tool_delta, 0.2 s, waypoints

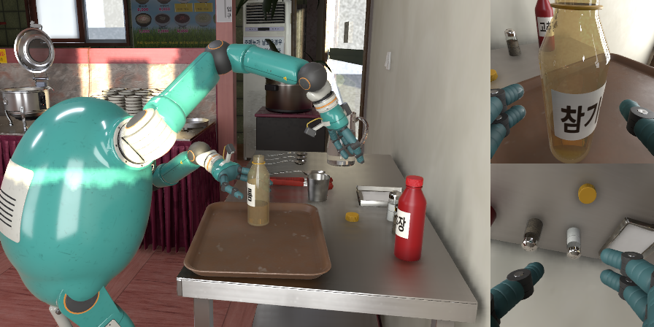R 283 284 1154, 50 86 8, -19 2 98, 55, tips 0 -37 145, 12 35 147, -12 36 147. L 21 386 1172, 68 28 -68, -71 2 -71, 94, tips 0 56 146, 12 -55 147, -12 -55 147. Camera 480, 0 26 97, 100 0 0

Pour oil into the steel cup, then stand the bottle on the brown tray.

R500500500500500500501t500500500i500501500m500501500 L496499469500500500506t500503500i500497500m500497500
